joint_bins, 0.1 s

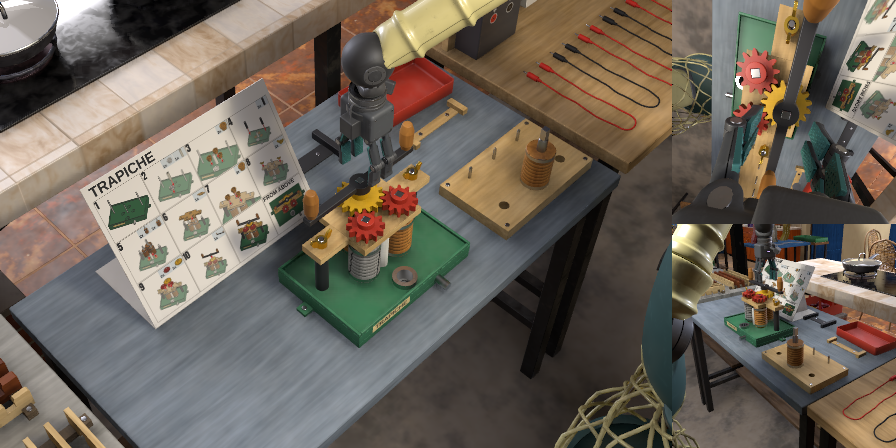R joints 140 -4 41 89 -27 -59 -29, 712 162 233, 0 0 -100, 98 -19 0, 64. Torso joints 581. Base. Camera 43 1128 1407, 40 -52 -75, -80 -61 0

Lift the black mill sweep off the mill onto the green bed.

128 128 128 128 128 128 128 145 128 128 128 128
